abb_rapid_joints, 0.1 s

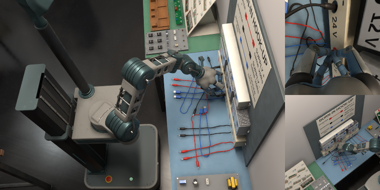R joints 38 -85 26 107 27 17 76, 630 145 106, 60 0 -80, 57 -70 43, 5, tips 0 -15 154, 8 0 150, 0 9 151, -12 0 153. Torso joints 529. Base. Camera 469 -580 1377, -15 48 -87, 99 3 -16
MoveAbsJ [38.3,-84.8,26.2,107.2,27.3,17.1,76.2], vmax, fine, tool0;
g_MoveTo 5.2;
Set_thumb [0.0,-15.0,153.9];
Set_index [7.5,0.0,150.4];
Set_middle [0.0,9.2,151.3];
Set_ring [-12.2,0.0,152.6];
Set_torso [528.9];
Set_base [0.0,0.0,0.0];

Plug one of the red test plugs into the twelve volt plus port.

MoveAbsJ [38.2,-84.6,26.5,106.9,27.5,16.5,76.2], vmax, fine, tool0;
g_MoveTo 0.0;
Set_thumb [0.0,-5.5,148.4];
Set_index [-1.0,0.0,143.9];
Set_middle [0.0,-1.8,143.8];
Set_ring [1.8,0.0,143.6];
